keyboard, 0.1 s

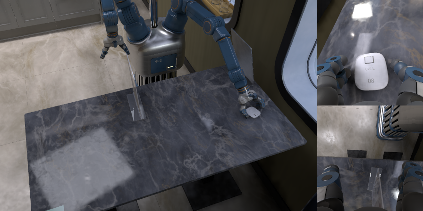R -249 1035 1393, 0 100 0, 94 0 34, 115, tips 0 -72 116, 15 70 117, -15 70 117. L 513 1231 1135, 46 73 -51, -82 13 -55, 80, tips 0 51 116, 15 -52 118, -15 -51 117. Camera 2009, 0 72 69, 100 0 0

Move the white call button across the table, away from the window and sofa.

L> z4
